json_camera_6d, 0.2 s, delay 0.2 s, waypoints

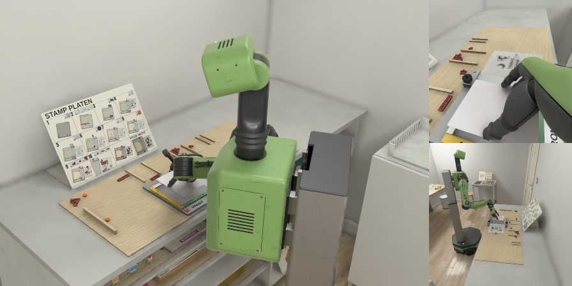R -124 131 1798, -46 50 73, 68 -33 65, 54, tips 15 1 125, 15 95 126, 6 45 63, -10 42 56. Base. Camera 1067, 2 -87 -49
{"arm": {"position": [-0.124, 0.131, 1.798], "rotation": [-0.569, -0.800, 0.192, 0.684, -0.330, 0.651], "gripper": 0.054, "thumb": [0.015, 0.001, 0.125], "index": [0.015, 0.095, 0.126], "middle": [0.006, 0.045, 0.063], "ring": [-0.010, 0.042, 0.056]}, "base": [0.000, 0.000, 0.000]}

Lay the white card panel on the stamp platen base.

{"arm": {"position": [-0.126, 0.150, 1.809], "rotation": [-0.577, -0.783, 0.234, 0.689, -0.312, 0.654], "gripper": 0.039, "thumb": [0.015, 0.008, 0.126], "index": [0.015, 0.087, 0.128], "middle": [0.006, 0.045, 0.062], "ring": [-0.010, 0.042, 0.056]}, "base": [0.000, 0.000, 0.000]}
